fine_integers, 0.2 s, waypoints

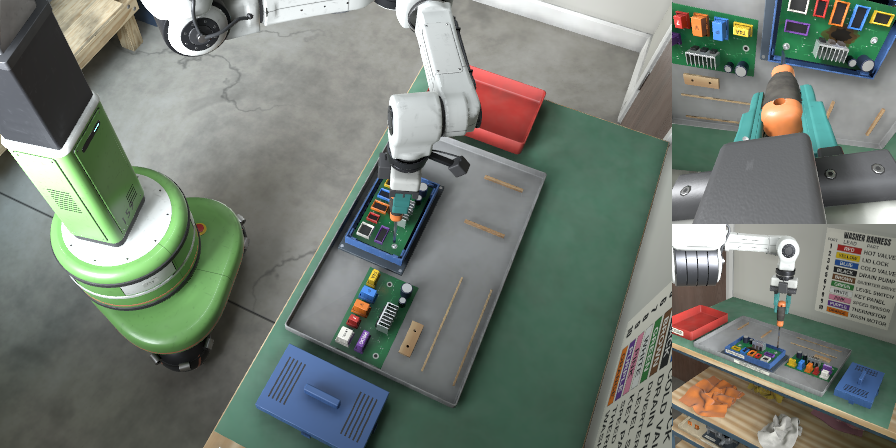R 731 -119 222, 0 0 -100, -15 99 0, 31. Base. Camera 770 -750 1187, -13 49 -86, 97 24 -1
73086,-11913,22194,-2354,31320,26,3121,0,0,0

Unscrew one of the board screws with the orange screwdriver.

73132,-11803,22093,2495,31300,18,0,21,-20,-1
